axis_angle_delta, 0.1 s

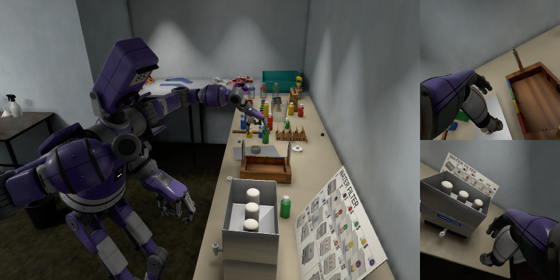R 470 -250 309, 0 0 -100, 100 9 0, 45, tips 15 17 124, 24 77 125, 7 77 125, -10 40 66. L 442 599 188, 0 -1 -100, -87 -50 1, 71, tips 15 -4 124, 24 -89 125, 6 -90 126, -10 -40 66. Base. Camera 831 -763 818, -39 81 -43, 91 42 -4

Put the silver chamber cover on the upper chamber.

right position: 0.0 0.0 0.0; gripper: 4.5; thumb: 0.0 0.0 0.0; index: 0.0 0.0 0.0; middle: 0.0 0.0 0.0; ring: 0.0 0.0 -0.1
left position: -1.6 5.1 -2.7; rotation: 0.75 -0.57 0.34 0.3; gripper: 7.0; thumb: 0.0 -0.1 0.0; index: 0.0 0.0 0.0; middle: 0.0 0.0 0.0; ring: 0.0 0.0 0.0
base: 0.0 0.0 0.0
